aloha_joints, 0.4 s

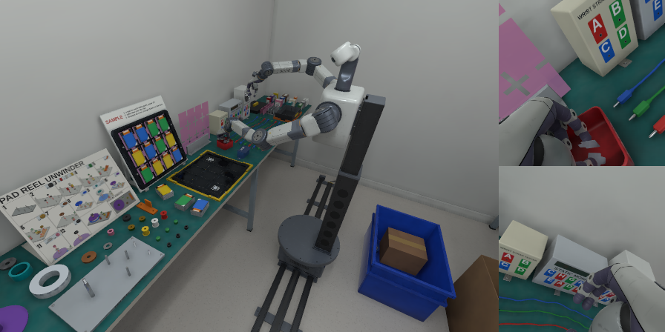R joints 113 43 -112 88 73 -68 67, 671 -264 325, 0 0 -100, 95 -30 0, 32, tips 15 24 124, 23 70 125, 6 70 126, -10 40 66, -21 39 60. L joints 55 3 -51 46 36 -50 22, 729 6 44, -3 -14 -99, -97 24 0, 7, tips 15 -30 125, 22 -62 124, 6 -43 74, -10 -41 66, -21 -39 59. Torso joints 748. Base. Camera -68 1299 854, 35 -76 -55, -89 -45 6
[0.965, 0.052, -0.886, 0.799, 0.621, -0.873, 0.388, 0.08, 0.015, -0.030, 0.125, 0.022, -0.062, 0.124, 0.006, -0.043, 0.074, -0.010, -0.041, 0.066, -0.021, -0.039, 0.059, 1.976, 0.745, -1.960, 1.537, 1.275, -1.179, 1.175, 0.33, 0.015, 0.024, 0.124, 0.023, 0.070, 0.125, 0.006, 0.070, 0.126, -0.010, 0.040, 0.066, -0.021, 0.039, 0.060, 0.748, 0.000, 0.000, 0.000]

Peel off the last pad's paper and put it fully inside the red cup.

[0.965, 0.052, -0.886, 0.799, 0.621, -0.873, 0.388, 0.03, 0.015, -0.030, 0.125, 0.021, -0.052, 0.120, 0.006, -0.044, 0.073, -0.010, -0.041, 0.066, -0.021, -0.039, 0.059, 1.976, 0.745, -1.960, 1.537, 1.275, -1.179, 1.176, 0.33, 0.015, 0.024, 0.124, 0.023, 0.070, 0.125, 0.006, 0.070, 0.126, -0.010, 0.040, 0.067, -0.021, 0.039, 0.059, 0.748, 0.000, 0.000, 0.000]
